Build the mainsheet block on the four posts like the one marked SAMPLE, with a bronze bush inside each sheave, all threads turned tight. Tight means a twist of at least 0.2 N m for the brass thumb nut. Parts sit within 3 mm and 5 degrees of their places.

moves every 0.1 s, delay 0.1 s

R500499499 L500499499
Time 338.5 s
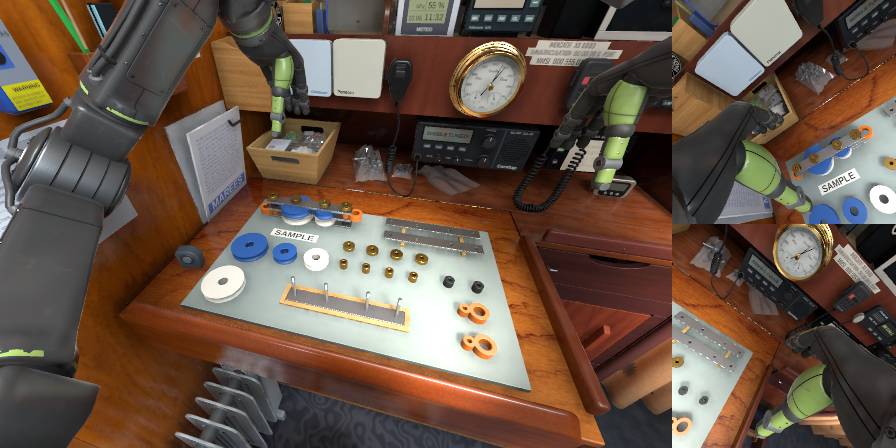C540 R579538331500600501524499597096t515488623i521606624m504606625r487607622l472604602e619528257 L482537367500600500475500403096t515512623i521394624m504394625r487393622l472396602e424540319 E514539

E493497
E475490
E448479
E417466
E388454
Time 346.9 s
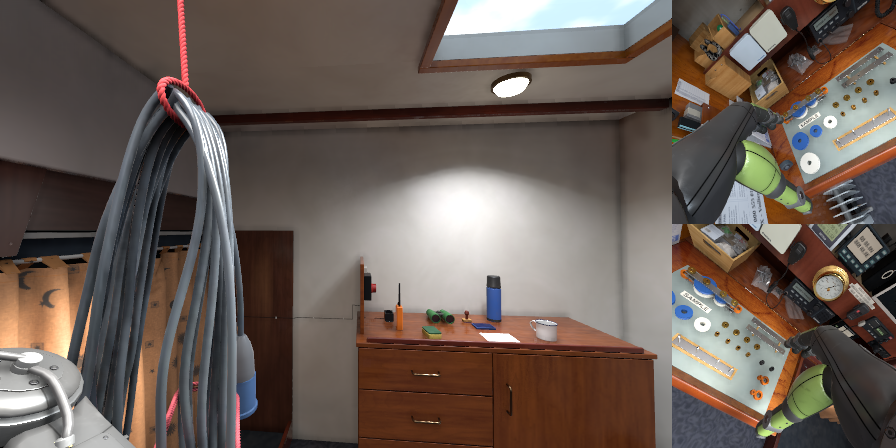C499 R367562244502600501400502504096t515488623i521606624m504606625r487607622l472604602e432541303 L368554187500600500600500491096t515512623i521394624m504394625r487393622l472396602e424556137 E415499

R507546481500492496500e488532499
R511553478500491495500e488537499
R517559474499489495500e488543498
R522561472497488495500e491548500
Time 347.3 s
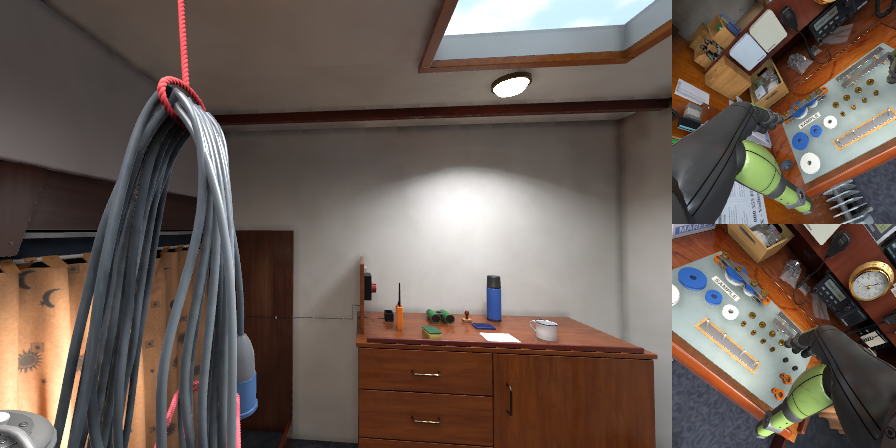C499 R372585235509600502401509490096t515488623i521606624m504606625r487607622l472604602e427557303 L368554187500600500600500491096t515512623i521394624m504394625r487393622l472396602e424556137 E415499

R529561470495487494500e493551497
R536560469494487494500e497553497 Le499500502
R542557468493487494500e501555498
R546551469491487494500e505555497 L502498501
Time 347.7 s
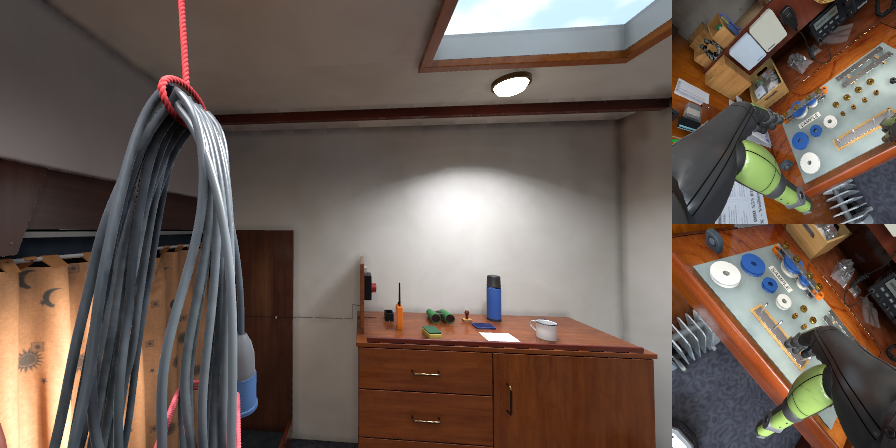C499 R386611221517598496406515470096t515488623i521606624m504606625r487607622l472604602e425579302 L368554187500600500600500491096t515512623i521394624m504394625r487393622l472396602e424556137 E415499

R550545470490488494500e509555496
R552536472489489494500e513553496
R551528474488491494500e516549496
R549521477487492495500e519546497
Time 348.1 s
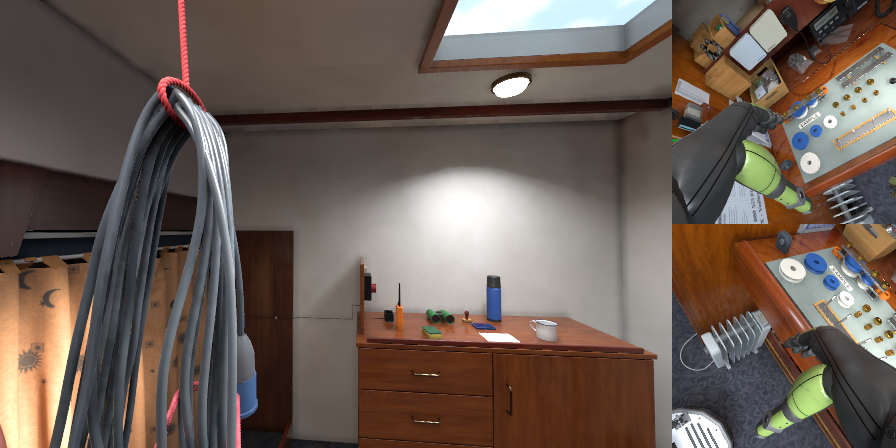C499 R408628208528595484414517452096t515488623i521606624m504606625r487607622l472604602e430602301 L368554187500600500600500491096t515512623i521394624m504394625r487393622l472396602e424556137 E415499

R546514481488493495500e520541497
R542509484489494496500e520536497
R536505487490496496500e518530497
R529502490491497497500e516524498
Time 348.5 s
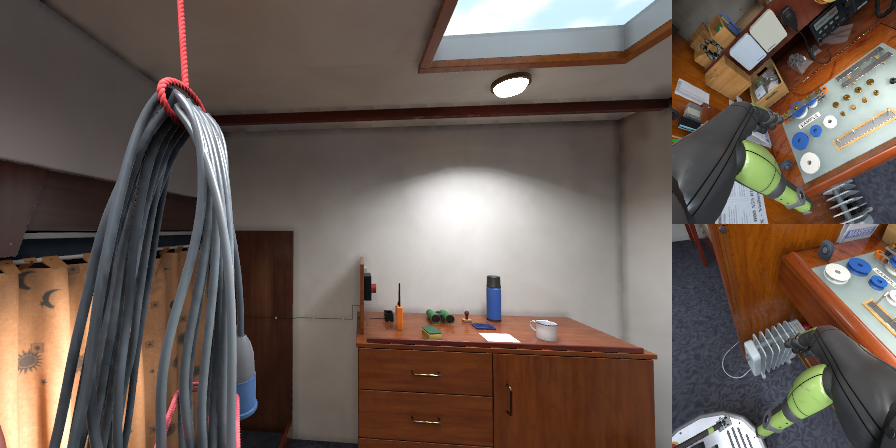C499 R426632200535589472419513442096t515488623i521606624m504606625r487607622l472604602e439617299 L368554187500600500600500491096t515512623i521394624m504394625r487393622l472396602e424556137 E415499

R523500493493498497500e513518498
R516499496495499498500e510512499
R509499498
hold
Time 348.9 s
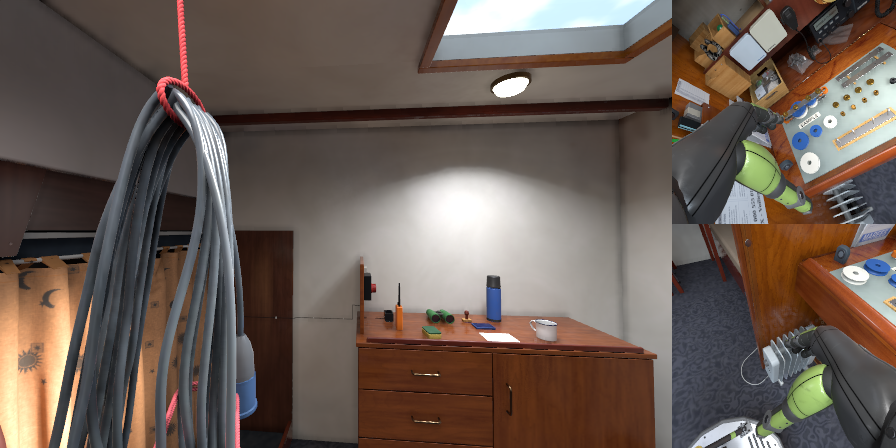C499 R433632198538586465421511440096t515488623i521606624m504606625r487607622l472604602e443623299 L367554187500600500600500491096t515512623i521394624m504394625r487393622l472396602e424556137 E415499

hold
R501499501
Re506509495
Re516521485
R502499500500499500500e523528478
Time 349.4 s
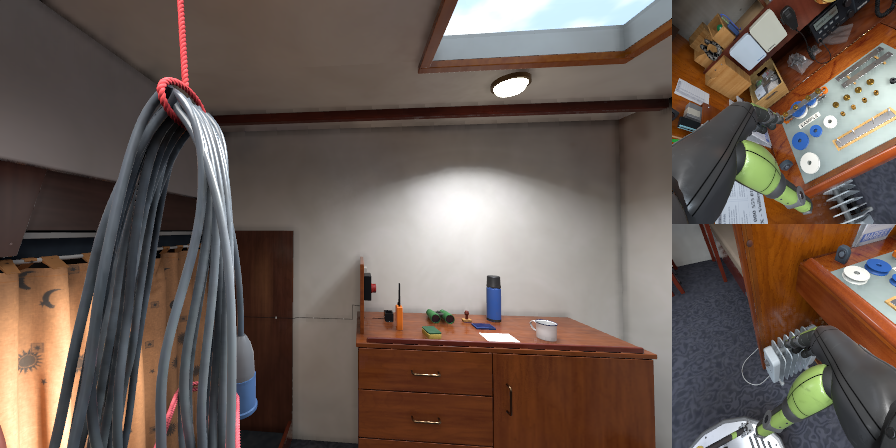C499 R433632198538586465421511440096t515488623i521606624m504606625r487607622l472604602e446627296 L368554187500600500600500491096t515512623i521394624m504394625r487393622l472396602e424556137 E415499

Re525527475
Re526525473
Re527522470
Re528519469
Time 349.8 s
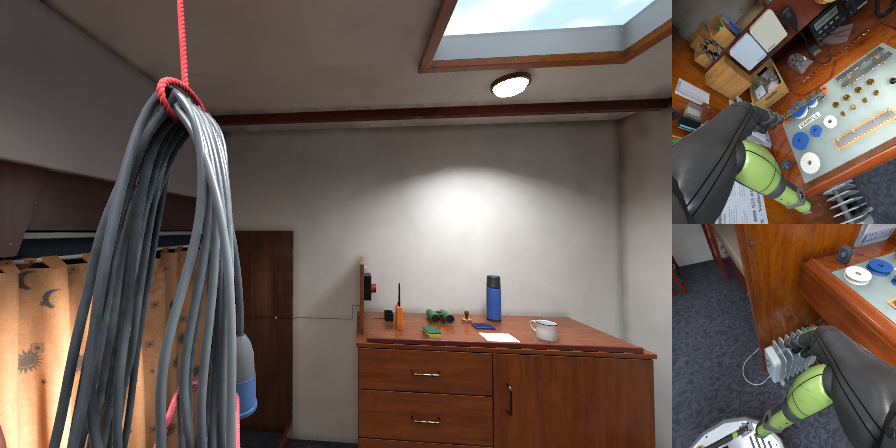C499 R433632198539586466421511439096t515488623i521606624m504606625r487607622l472604602e457638284 L367554187500600500600500491096t515512623i521394624m504394625r487393622l472396602e424556137 E415499

Re523513473
hold
hold
hold
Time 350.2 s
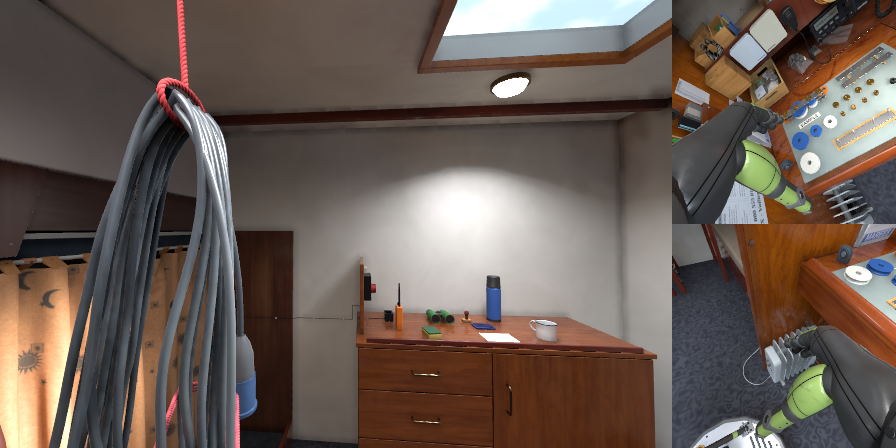C499 R433633198539586466421511440096t515488623i521606624m504606625r487607622l472604602e463641277 L367554187500600500600500491096t515512623i521394624m504394625r487393622l472396602e423556137 E415499

hold
hold
Re505502494
Re511505486
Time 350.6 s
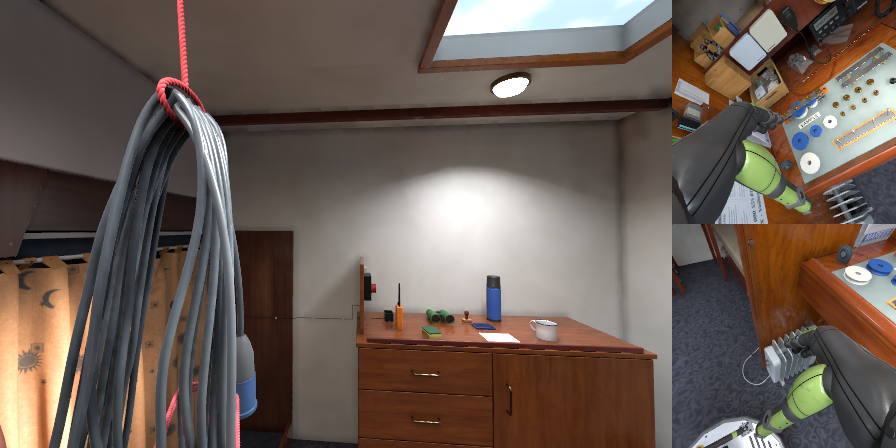C499 R433632198539586466421511439096t515488623i521606624m504606625r487607622l472604602e464642276 L367554187500600500600500491096t515512623i521394624m504394625r487393622l472396602e424556137 E415499

Re515506481
hold
hold
R501499501
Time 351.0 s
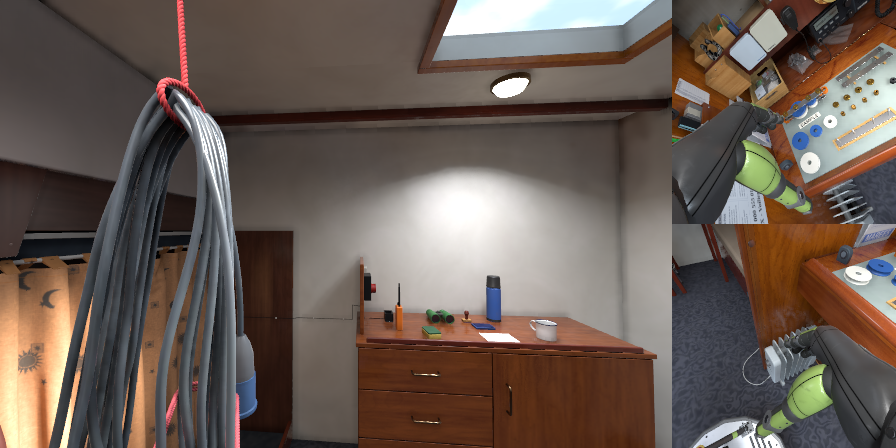C499 R433632198539586466421511440096t515488623i521606624m504606625r487607622l472604602e467643272 L367554187500600500600500491096t515512623i521394624m504394625r487393622l472396602e423556137 E415499

hold
hold
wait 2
Re495498507
hold
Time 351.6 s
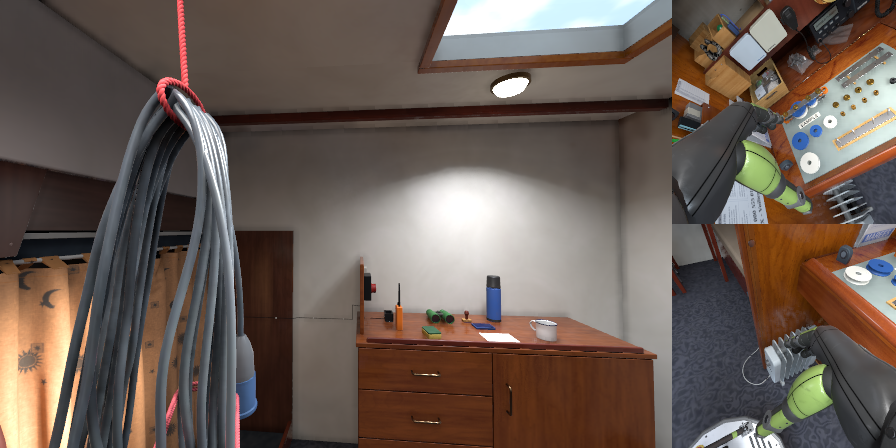C499 R433632198539586466421511440096t515488623i521606624m504606625r487607622l472604602e467643273 L367554187500600500600500491096t515512623i521394624m504394625r487393622l472396602e423556137 E415499

hold
hold
hold
B500500497
B502499489
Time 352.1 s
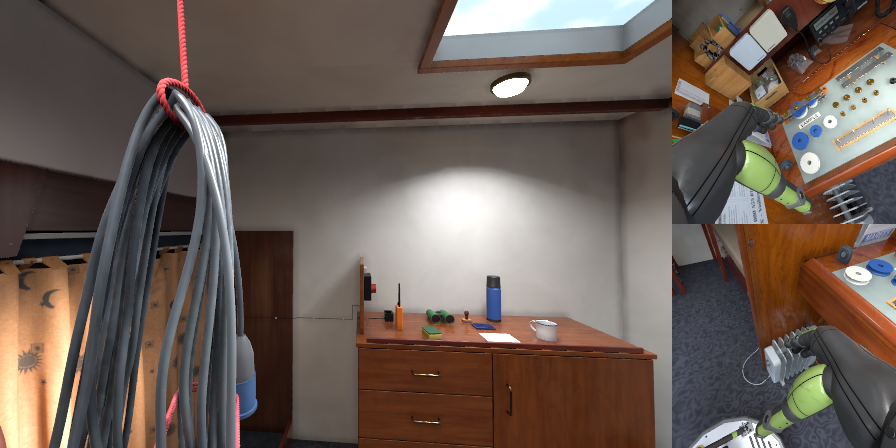C499 R433633198539586466421511440096t515488623i521606624m504606625r487607622l472604602e466643273 L367554187500600500600500491096t515512623i521394624m504394625r487393622l472396602e423556137 E415499

B504497477
B505496465
B506494454
B508493443
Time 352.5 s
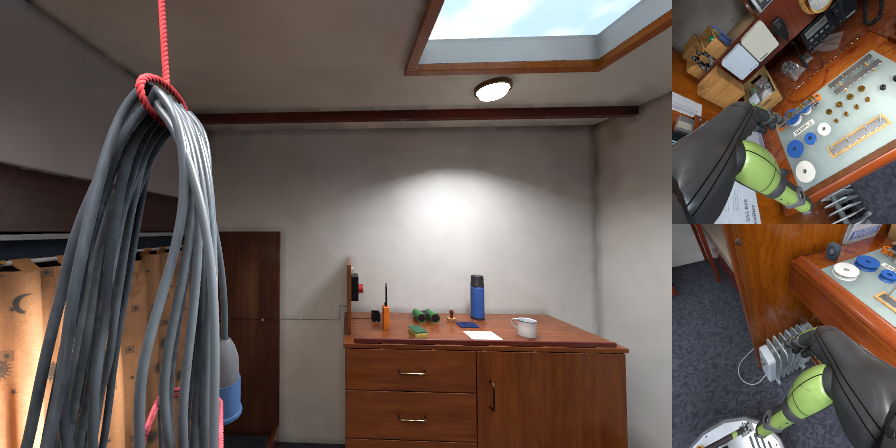C499 R433633198539586466421511440096t515488623i521606624m504606625r487607622l472604602e467643275 L367554187500600500600500491096t515512623i521394624m504394625r487393622l472396602e421556140 E415499

B509492436
B510492429
B511491425
B511491423
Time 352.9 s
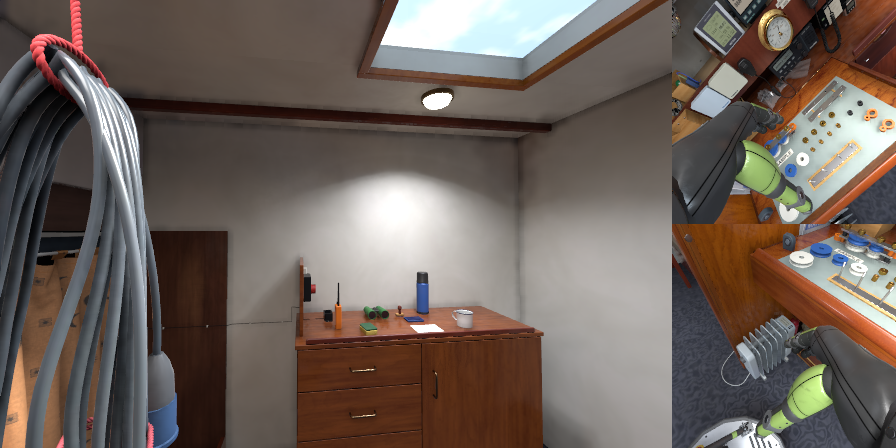C499 R433633198539586466421511440096t515488623i521606624m504606625r487607622l472604602e467643275 L367554187500600500600500491096t515512623i521394624m504394625r487393622l472396602e420556140 E415499

B511490422
B511491423
B510491427
B509492433
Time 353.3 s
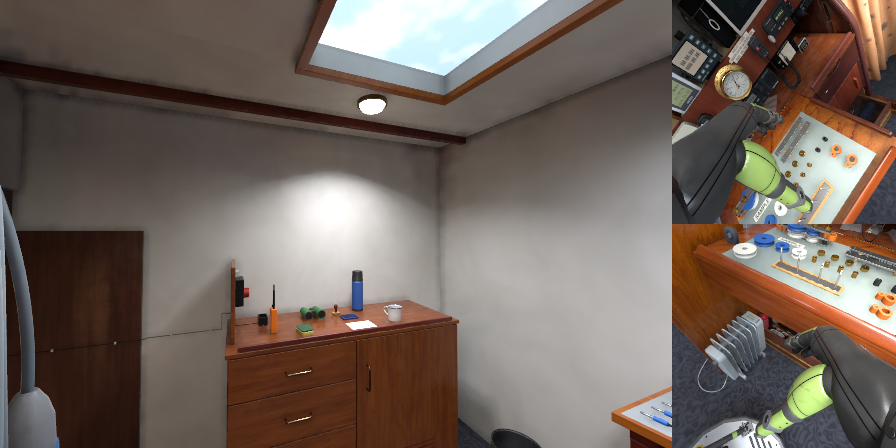C499 R433633198539586466421511440096t515488623i521606624m504606625r487607622l472604602e467643275 L368554187500600500600500491096t515512623i521394624m504394625r487393622l472396602e421556140 E415499

B508493440
B507494449
B506495459
B505496470
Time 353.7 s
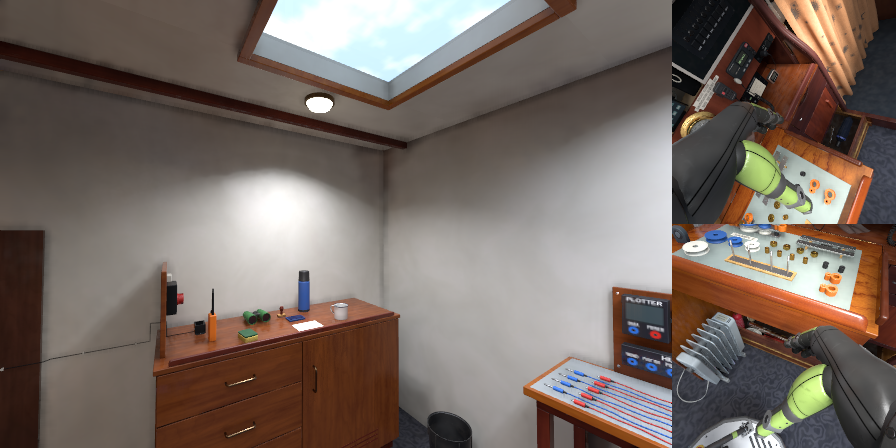C499 R433633198539586466421511440096t515488623i521606624m504606625r487607622l472604602e467643274 L368554187500600500600500491096t515512623i521394624m504394625r487393622l472396602e422556138 E415499

B503498482
hold
hold
hold
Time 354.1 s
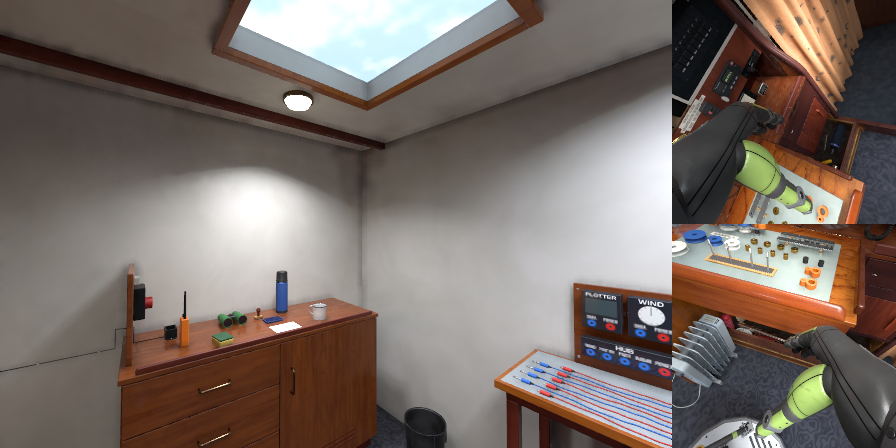C499 R433633198539586466421511440096t515488623i521606624m504606625r487607622l472604602e467643273 L368554187500600500600500491096t515512623i521394624m504394625r487393622l472396602e424556137 E415499

hold
hold
hold
R501499501 E506501
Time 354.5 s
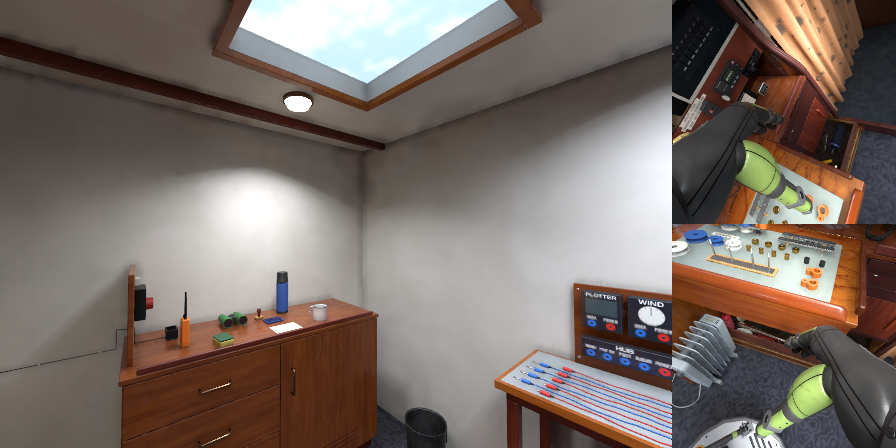C499 R433633198539586466421511440096t515488623i521606624m504606625r487607622l472604602e466643273 L367554187500600500600500491096t515512623i521394624m504394625r487393622l472396602e423556137 E415499

E521506
L502498500 E544512
E569519
E594526
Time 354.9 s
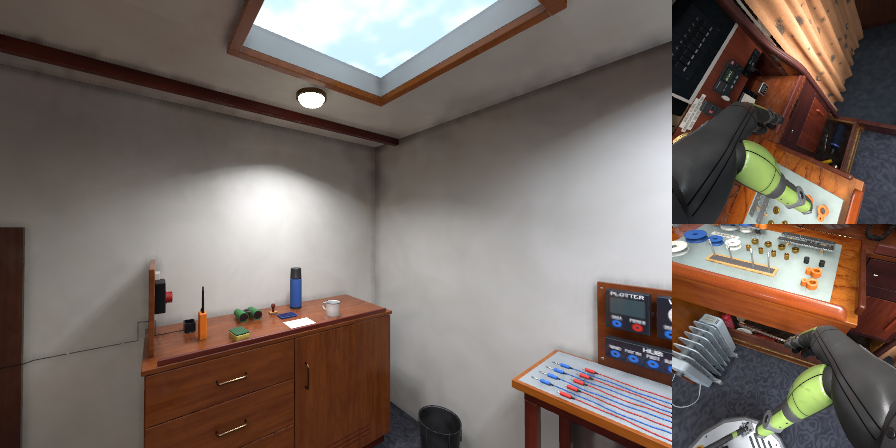C500 R430632205535586462415511449096t515488623i521606624m504606625r487607622l472604602e471642277 L364553201500600500598500480096t515512623i521394624m504394625r487393622l472396602e414555146 E421500

E617532
E638538
E655542
E668546
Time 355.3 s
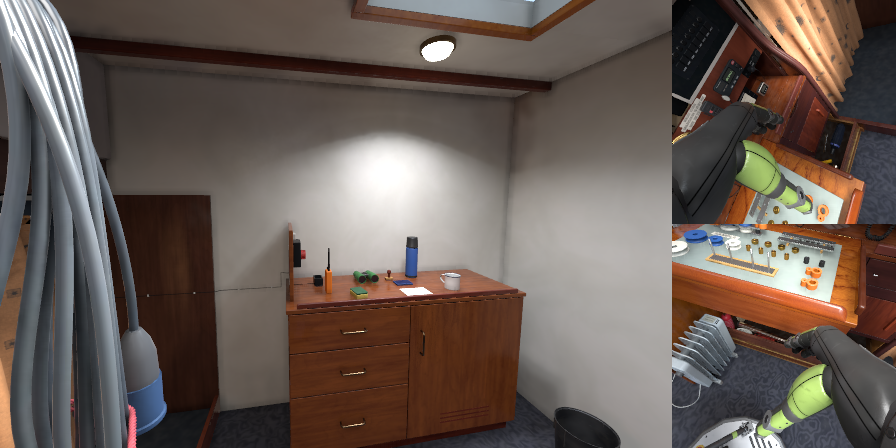C509 R429629242512586450401511496096t515488623i521606624m504606625r487607622l472604602e499639284 L369550271500600500576500435096t515512623i521394624m504394625r487393622l472396602e386552198 E450508

E676548
E681550
E680550
E676549
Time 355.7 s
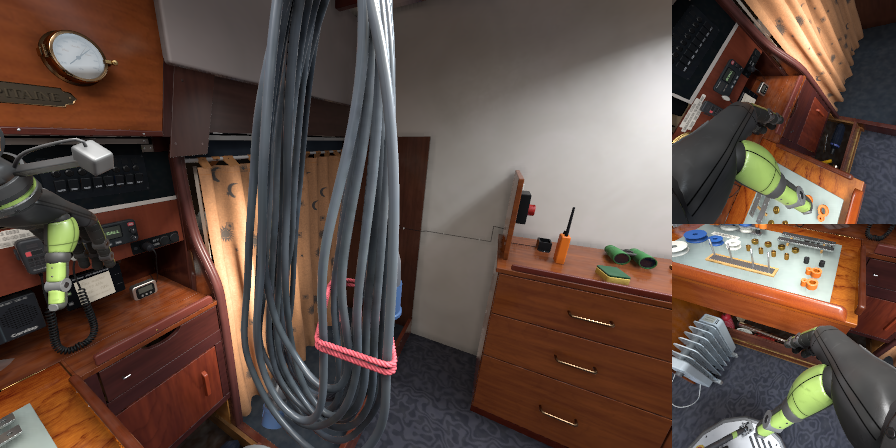C521 R459624287474586455425511566096t515488623i521606624m504606625r487607622l472604602e539634270 L435545350500600500511500401096t515512623i521394624m504394625r487393622l472396602e397547285 E494520

E666546
E653542
E636537
E616532
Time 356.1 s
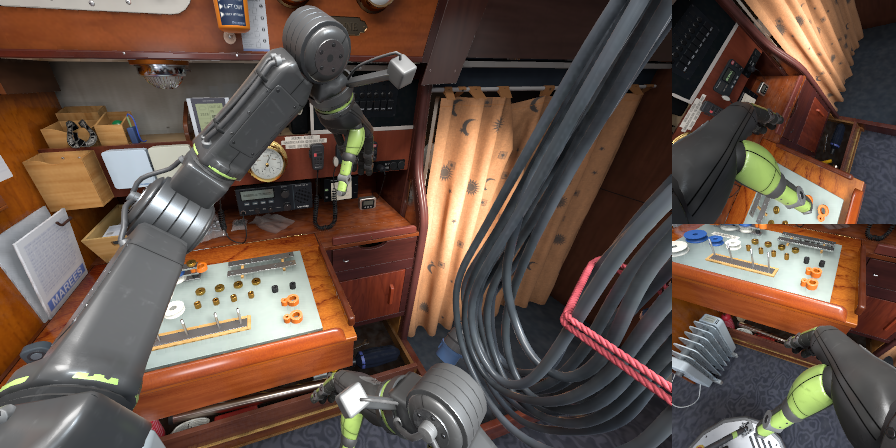C532 R509619301451586483486511598096t515488623i521606624m504606625r487607622l472604602e558629235 L532541364500600500443500418096t515512623i521394624m504394625r487393622l472396602e461543339 E535532

E592525
E566518
E539511
hold
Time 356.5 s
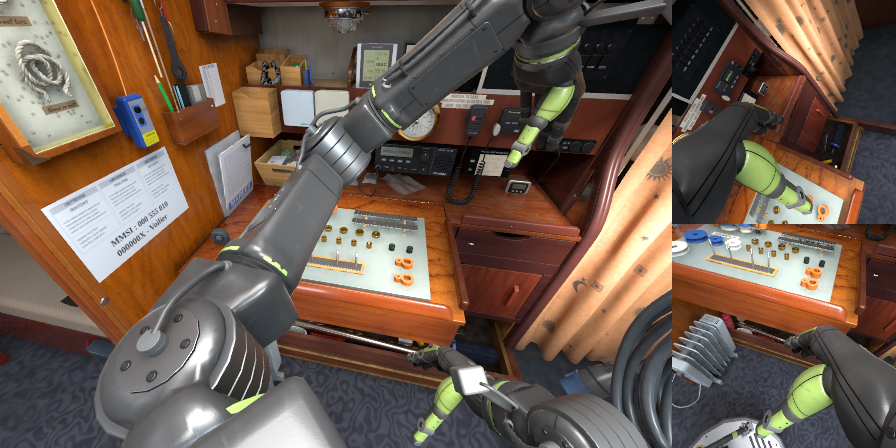C538 R537617293448586503525511596096t515488623i521606624m504606625r487607622l472604602e557627213 L582538342500600500416500446096t515512623i521394624m504394625r487393622l472396602e507540347 E557538

hold
hold
hold
hold
hold
